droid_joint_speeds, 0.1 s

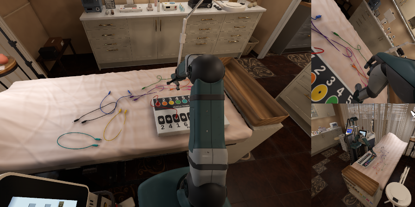R joints 13 42 90 11 -16, 704 -138 145, 0 -17 -99, 100 0 0, 35, tips 15 12 111, 15 81 112, 6 44 74. Torso joints 620. Base. Head -12 49. Camera 16 156 798, 64 -14 -75, -21 -98 0

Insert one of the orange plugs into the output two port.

[-0.02, 0.61, -1.11, 0.47, -0.23, 0.63, 0.000, 0.000, 0.000, 0.000, 0.000, 0.000, 0.000, 0.000, 0.000, 0.000, 0.000, 0.000, 0.00, 0.00, 0.00]
